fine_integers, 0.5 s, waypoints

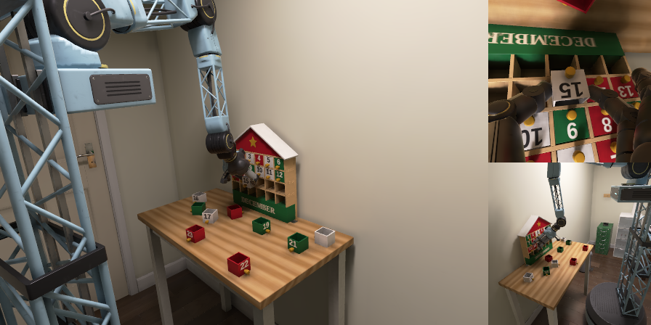R 734 37 159, 68 8 -73, 8 98 18, 46, tips 0 -36 176, 30 95 176, 0 33 178, -30 95 176. Camera -294 -697 562, 78 57 -25, 57 -82 -7
73414,3733,15875,1794,23953,1754,4589,0,-3580,17566,3034,9509,17635,0,3339,17768,-3034,9488,17593

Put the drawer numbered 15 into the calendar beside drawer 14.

73428,3754,15861,1779,23953,1760,5013,0,-3856,17589,3034,9500,17643,0,3563,17781,-3034,9496,17586
